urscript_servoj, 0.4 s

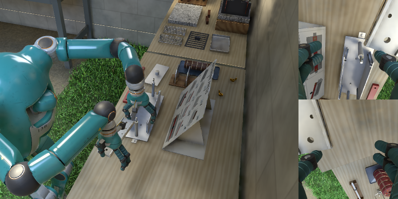R joints 97 53 -59 99 88 -101 83, 505 -131 178, 8 -3 -100, 96 -28 8, 85, tips 0 -52 145, 12 50 147, -12 50 147. L joints 99 45 -59 88 -96 102 -111, 539 99 182, 10 3 -99, -99 -10 -10, 85, tips 0 52 145, 12 -50 147, -12 -50 147. Torso joints 448. Base. Camera 788 -727 1066, -19 72 -67, 96 27 3
servoj([1.6894, 0.9206, -1.0257, 1.7222, 1.5386, -1.7681, 1.4467]) # right
rq_move(83) # right
set_thumb([0.000, -0.052, 0.145]) # right
set_index([0.012, 0.050, 0.147]) # right
set_middle([-0.012, 0.050, 0.147]) # right
servoj([1.7261, 0.7864, -1.0234, 1.5438, -1.6774, 1.7826, -1.9408]) # left
rq_move(83) # left
set_thumb([0.000, 0.052, 0.145]) # left
set_index([0.012, -0.050, 0.147]) # left
set_middle([-0.012, -0.050, 0.147]) # left
set_torso([0.448])
set_base([0.000, 0.000, 0.0000])

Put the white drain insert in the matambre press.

servoj([1.6931, 0.9138, -1.0229, 1.7151, 1.5418, -1.7634, 1.4636]) # right
rq_move(77) # right
set_thumb([0.000, -0.054, 0.146]) # right
set_index([0.012, 0.051, 0.147]) # right
servoj([1.7276, 0.7799, -1.0208, 1.5416, -1.6736, 1.7777, -1.9217]) # left
rq_move(76) # left
set_thumb([0.000, 0.056, 0.145]) # left
set_index([0.012, -0.051, 0.147]) # left
set_middle([-0.012, -0.051, 0.147]) # left
set_base([0.002, 0.002, 0.0057])
